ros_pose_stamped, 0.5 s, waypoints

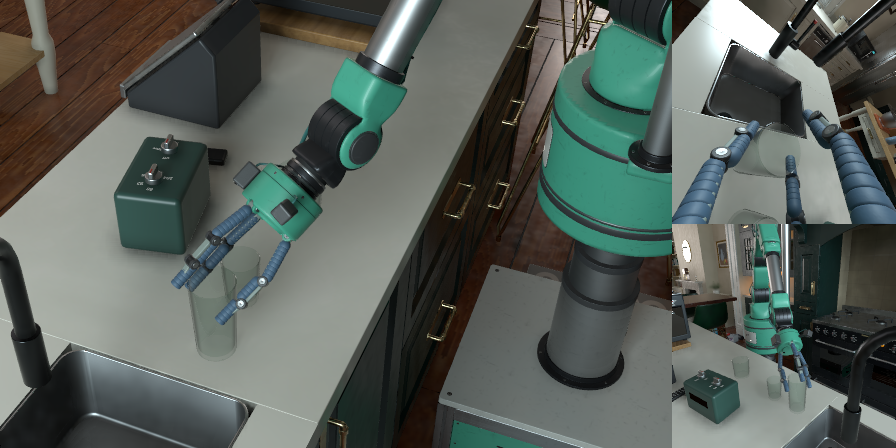R 520 794 121, 43 71 -56, 29 48 83, 77. Camera 27 1616 1024, 26 -73 -63, -93 -36 3
pose: {position: {x: 0.5196, y: 0.7943, z: 0.1215}, orientation: {x: 0.240, y: 0.850, z: 0.451, w: 0.126}}
gripper: {position: 0.0771}

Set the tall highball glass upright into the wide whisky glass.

pose: {position: {x: 0.5203, y: 0.7734, z: 0.2011}, orientation: {x: 0.241, y: 0.851, z: 0.449, w: 0.125}}
gripper: {position: 0.0673}
